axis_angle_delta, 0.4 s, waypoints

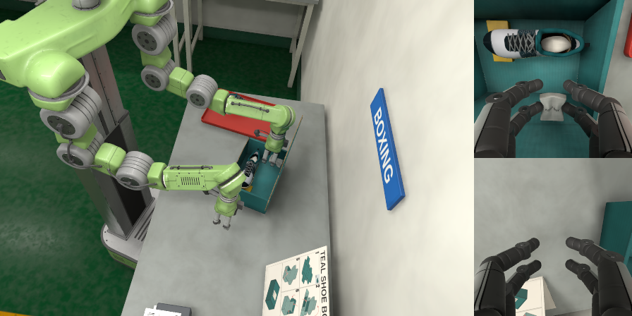R 499 -112 970, 0 0 -100, -1 100 0, 36, tips 18 -26 147, 18 26 147, -18 26 147, -18 -26 147. L 550 237 922, 0 0 -100, -1 100 0, 27, tips 18 21 147, 18 -22 147, -18 -22 146, -18 22 146. Base. Camera 667 -595 2014, -18 57 -80, 92 39 7

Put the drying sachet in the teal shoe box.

right position: 0.0 0.0 0.0; gripper: 3.6; thumb: 0.0 0.0 0.0; index: 0.0 0.1 0.0; middle: 0.0 0.0 0.0; ring: 0.0 0.0 0.0
left position: 0.1 0.0 -7.4; rotation: 0.14 -0.98 0.11 0.2; gripper: 2.7; thumb: 0.0 0.0 0.0; index: 0.0 0.0 0.0; middle: 0.0 0.1 0.1; ring: 0.0 -0.1 0.1
base: 0.0 0.0 0.0
